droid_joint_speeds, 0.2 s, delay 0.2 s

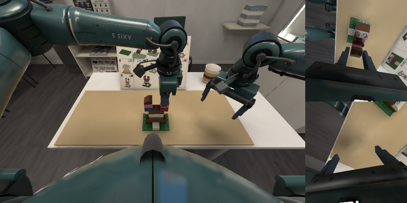R joints 97 64 -91 125 -84 93 -74, 363 -247 892, 0 0 -100, 71 71 0, 110. L joints 107 8 -98 96 -74 82 -4, 386 -44 909, 0 0 -100, 100 1 0, 40. Torso joints 288. Base. Head 0 49. Camera 107 0 1213, 66 0 -75, 0 -100 0

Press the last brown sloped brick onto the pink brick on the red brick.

[0.00, 0.00, 0.00, 0.00, 0.00, 0.00, 0.00, 0.00, 0.13, 0.14, 0.12, 0.07, 0.14, 0.15, -0.05, 0.64, 0.000, 0.000, 0.000, 0.00, 0.00, 0.00]
